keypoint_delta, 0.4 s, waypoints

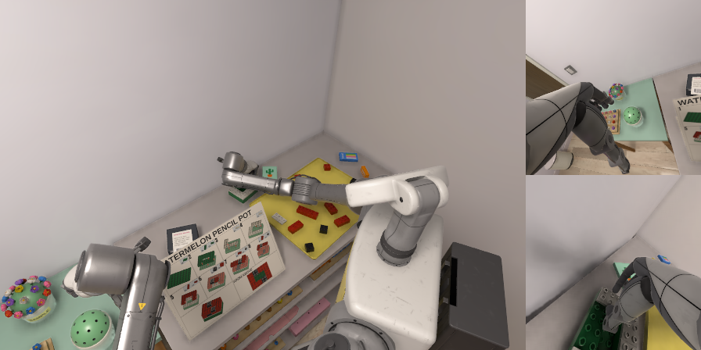R -83 1077 1134, -2 100 5, 64 -2 77, 16, tips 16 28 122, 18 71 124, 7 49 67, -11 46 60. L -358 675 343, 0 100 0, 91 0 -42, 104, tips 9 10 133, 25 -112 135, 6 -113 135, -11 -113 131. Base. Camera 1913, -1 68 73, 100 1 0

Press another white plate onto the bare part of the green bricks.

R500492500503501503498501496t500502500i500500500m500498513r500497511 L501500500499499499499499499 B500500500
